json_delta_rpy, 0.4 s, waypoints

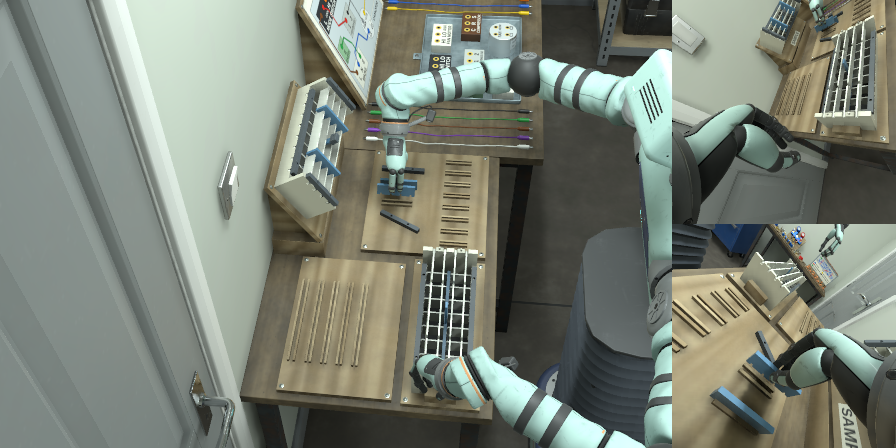R 595 -229 61, 1 7 -100, 0 100 7, 3, tips 12 32 105, 18 47 106, 3 47 105. L 480 347 188, 0 0 -100, -77 64 0, 14, tips 13 -26 104, 18 -53 106, 3 -53 106. Base. Camera 462 1104 1523, 13 -63 -76, -99 -14 -6

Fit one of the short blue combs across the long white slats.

{"right": {"position": {"x": -14.5, "y": 39.8, "z": 69.1}, "rotation": {"roll": 0.4, "pitch": 0.4, "yaw": 0.0}, "grip": 0.00, "thumb": {"thumb_x": 0.3, "thumb_y": 5.7, "thumb_z": -2.2}, "index": {"index_x": -0.3, "index_y": -3.0, "index_z": -1.5}, "middle": {"middle_x": 0.3, "middle_y": -2.6, "middle_z": -1.2}}, "left": {"position": {"x": -0.2, "y": 0.1, "z": 0.0}, "thumb": {"thumb_x": 0.2, "thumb_y": -0.1, "thumb_z": 0.0}, "index": {"index_x": 0.3, "index_y": -0.5, "index_z": -0.5}, "middle": {"middle_x": 0.0, "middle_y": 0.1, "middle_z": -0.1}}}
